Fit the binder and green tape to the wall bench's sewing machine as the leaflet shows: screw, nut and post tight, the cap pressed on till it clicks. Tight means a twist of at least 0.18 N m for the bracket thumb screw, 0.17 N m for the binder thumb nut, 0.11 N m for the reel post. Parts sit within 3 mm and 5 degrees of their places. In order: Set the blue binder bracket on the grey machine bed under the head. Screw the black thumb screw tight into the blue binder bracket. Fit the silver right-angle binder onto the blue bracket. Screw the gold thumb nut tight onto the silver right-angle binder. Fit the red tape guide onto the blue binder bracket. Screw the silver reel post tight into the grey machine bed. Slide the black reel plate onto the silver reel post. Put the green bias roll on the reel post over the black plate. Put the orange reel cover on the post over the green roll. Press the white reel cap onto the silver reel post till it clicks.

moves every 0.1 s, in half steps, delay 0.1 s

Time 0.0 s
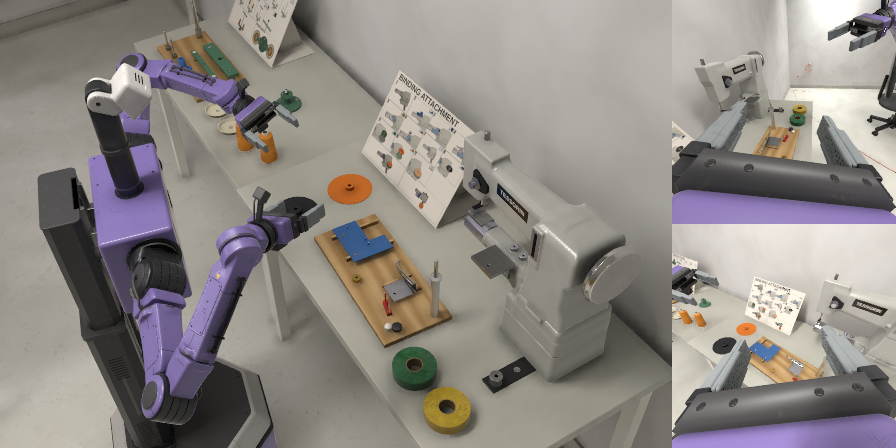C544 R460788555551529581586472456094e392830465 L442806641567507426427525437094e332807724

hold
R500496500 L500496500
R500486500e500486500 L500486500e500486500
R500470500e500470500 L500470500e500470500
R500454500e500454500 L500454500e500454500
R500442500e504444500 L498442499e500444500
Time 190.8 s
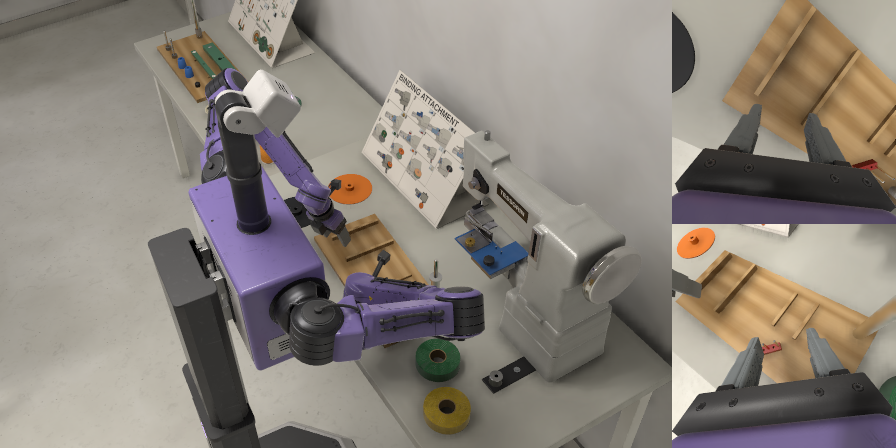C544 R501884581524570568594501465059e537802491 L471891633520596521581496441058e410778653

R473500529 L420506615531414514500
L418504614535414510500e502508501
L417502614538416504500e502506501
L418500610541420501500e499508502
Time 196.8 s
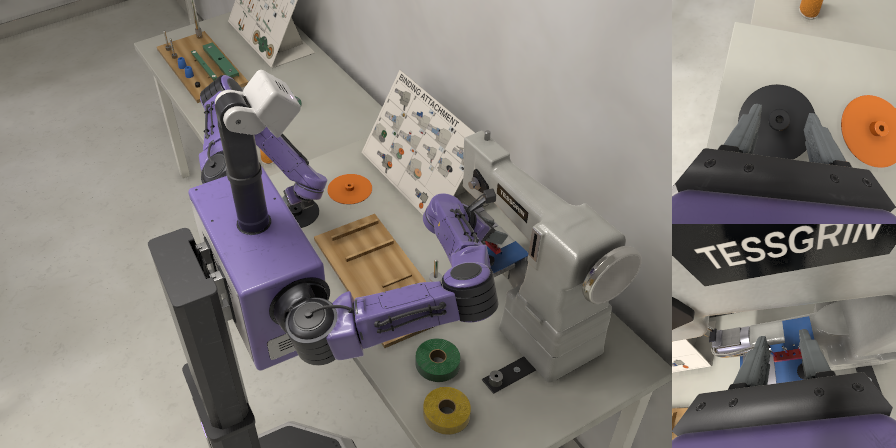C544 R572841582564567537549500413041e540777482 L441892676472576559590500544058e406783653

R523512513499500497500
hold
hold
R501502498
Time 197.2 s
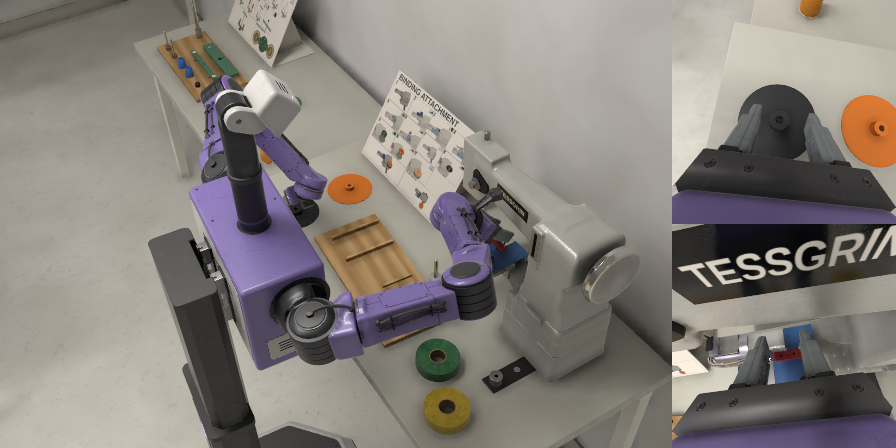C544 R576843584565567537549500413041e540779484 L441892676472576559590500544058e406783653

hold
hold
hold
R500500500
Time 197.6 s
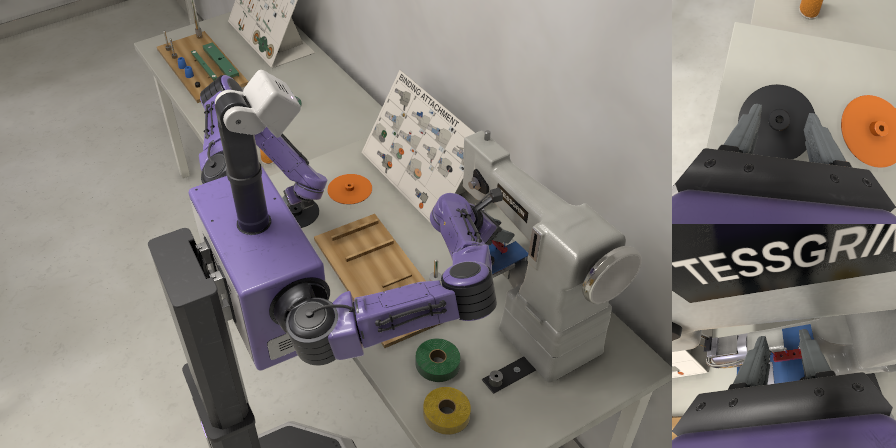C544 R576843584565567537549500413041e540779484 L441892676472576559590500544058e406783653

R499502502501500503500
R499504502
R501508503
R502510501
R500512500
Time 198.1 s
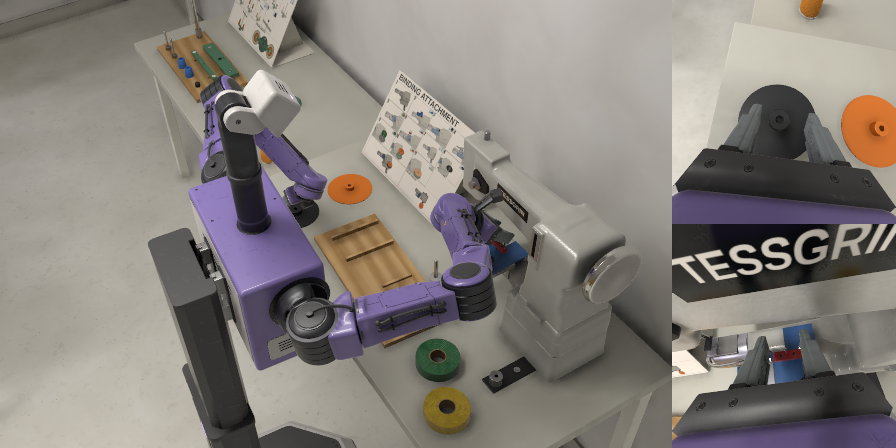C544 R576844584564567537549500413041e540780484 L441892676472576559590500544058e406783653

R500512500
R498512499
R500514500
R500512500
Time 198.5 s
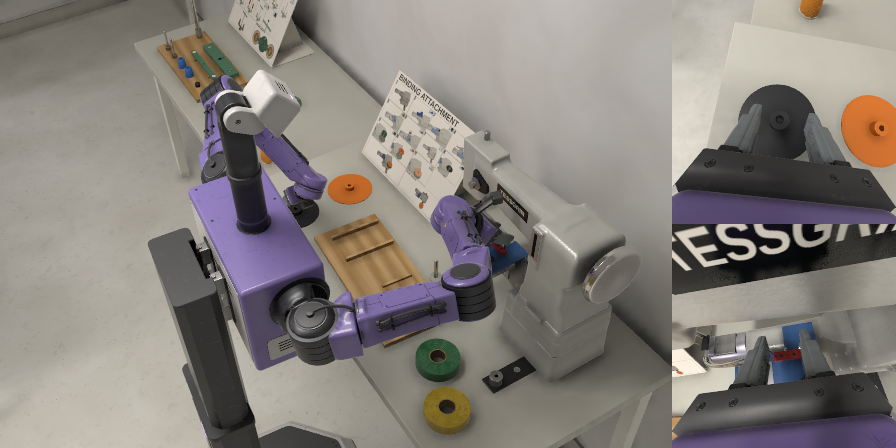C544 R576845584564567537549500413041e540781485 L441892675472576559590499544058e406783653

R500510500
hold
hold
R500502500500500500510
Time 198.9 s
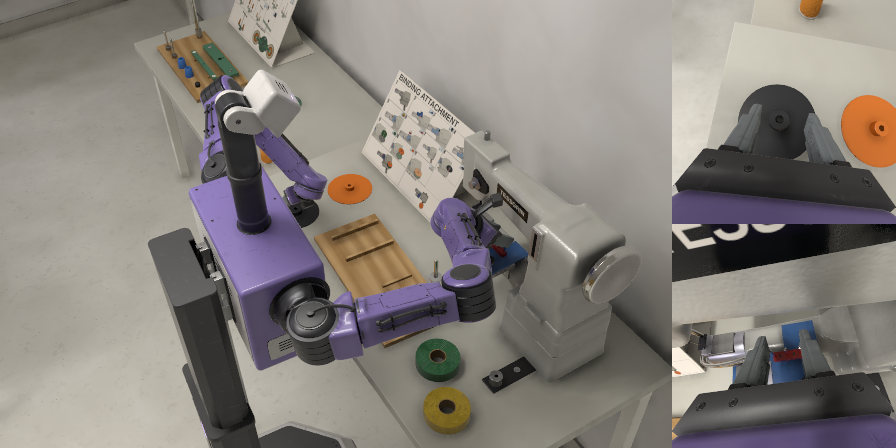C544 R576847584565567537549500413041e540781485 L441892676472576559590500544058e406783653

hold
hold
hold
hold
